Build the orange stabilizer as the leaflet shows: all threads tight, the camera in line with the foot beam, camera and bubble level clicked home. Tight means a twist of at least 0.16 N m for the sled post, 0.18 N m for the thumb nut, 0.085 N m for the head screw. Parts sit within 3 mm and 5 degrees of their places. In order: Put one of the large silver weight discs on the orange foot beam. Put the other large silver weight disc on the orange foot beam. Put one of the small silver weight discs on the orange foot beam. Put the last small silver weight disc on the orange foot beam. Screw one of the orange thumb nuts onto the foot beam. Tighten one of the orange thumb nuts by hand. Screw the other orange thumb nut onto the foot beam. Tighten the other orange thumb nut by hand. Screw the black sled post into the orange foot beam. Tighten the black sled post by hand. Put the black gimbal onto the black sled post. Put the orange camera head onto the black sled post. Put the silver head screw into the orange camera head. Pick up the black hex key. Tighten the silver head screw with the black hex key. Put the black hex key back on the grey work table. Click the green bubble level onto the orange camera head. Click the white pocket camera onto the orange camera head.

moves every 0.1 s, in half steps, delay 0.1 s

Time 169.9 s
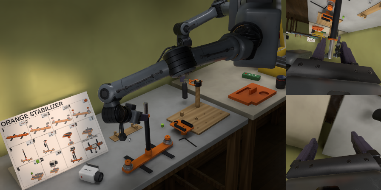C527 R554739765500600500470500405094e611648803 L493696598545552572416498554042e531619553

L510438510483528542500
L510464512483532548500
L508484513481534548500
L505494513481534548500
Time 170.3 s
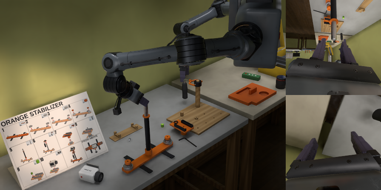C527 R554739765500600500470500405094e611648803 L495685600538574555433481572042e541612545

L504498511480534546500
L506502509477538541500
L506504509472542534500
L506504509469544532500
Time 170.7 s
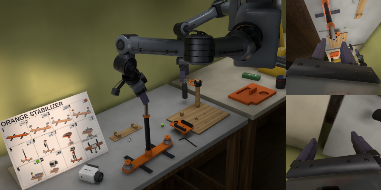C527 R554739765500600500470500405094e611648803 L496685603523592532464477591042e544608544

L506502509469544532500
L505502507469544532500
L503502507473540529500e494470521
L501500506485524517500e499476514
